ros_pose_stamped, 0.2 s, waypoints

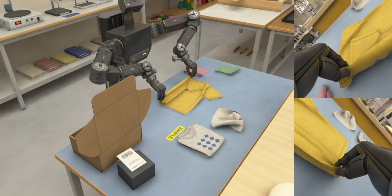R 444 -166 40, 12 1 -99, 99 0 12, 0, tips 13 30 106, 22 41 105, 3 44 107, -11 39 102, -23 40 92. L 444 165 41, 12 0 -99, -99 -1 -12, 0, tips 13 -31 105, 19 -42 106, 3 -41 106, -10 -38 102, -23 -39 92. Base. Camera 1236 -1188 882, -56 63 -55, 76 65 -4
right_pose: {position: {x: 0.4438, y: -0.1661, z: 0.0404}, orientation: {x: 0.707, y: 0.705, z: 0.043, w: 0.039}}
right_gripper: {position: 0.0000}
right_thumb: {thumb_x: 0.0126, thumb_y: 0.0298, thumb_z: 0.1056}
right_index: {index_x: 0.0225, index_y: 0.0406, index_z: 0.1051}
right_middle: {middle_x: 0.0029, middle_y: 0.0442, middle_z: 0.1066}
right_ring: {ring_x: -0.0106, ring_y: 0.0386, ring_z: 0.1024}
right_little: {little_x: -0.0232, little_y: 0.0401, little_z: 0.0920}
left_pose: {position: {x: 0.4443, y: 0.1652, z: 0.0414}, orientation: {x: -0.708, y: 0.704, z: -0.043, w: 0.041}}
left_gripper: {position: 0.0000}
left_thumb: {thumb_x: 0.0132, thumb_y: -0.0313, thumb_z: 0.1048}
left_index: {index_x: 0.0194, index_y: -0.0425, index_z: 0.1057}
left_middle: {middle_x: 0.0033, middle_y: -0.0406, middle_z: 0.1061}
left_ring: {ring_x: -0.0103, ring_y: -0.0384, ring_z: 0.1023}
left_little: {little_x: -0.0235, little_y: -0.0394, little_z: 0.0919}
base: {forward: 0.0000, left: 0.0000, turn_left: 0.000}

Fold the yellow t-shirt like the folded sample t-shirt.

right_pose: {position: {x: 0.4293, y: -0.1659, z: 0.0278}, orientation: {x: 0.707, y: 0.705, z: 0.040, w: 0.035}}
right_gripper: {position: 0.0003}
right_thumb: {thumb_x: 0.0156, thumb_y: 0.0567, thumb_z: 0.0944}
right_index: {index_x: 0.0166, index_y: 0.0308, index_z: 0.1006}
right_middle: {middle_x: 0.0044, middle_y: 0.0352, middle_z: 0.1022}
right_little: {little_x: -0.0234, little_y: 0.0405, little_z: 0.0920}
left_pose: {position: {x: 0.4304, y: 0.1647, z: 0.0288}, orientation: {x: -0.708, y: 0.704, z: -0.039, w: 0.037}}
left_thumb: {thumb_x: 0.0154, thumb_y: -0.0537, thumb_z: 0.0947}
left_index: {index_x: 0.0157, index_y: -0.0273, index_z: 0.0987}
left_middle: {middle_x: 0.0041, middle_y: -0.0330, middle_z: 0.1017}
left_ring: {ring_x: -0.0103, ring_y: -0.0386, ring_z: 0.1023}
left_little: {little_x: -0.0235, little_y: -0.0393, little_z: 0.0919}
base: {forward: -0.0001, left: -0.0002, turn_left: 0.000}
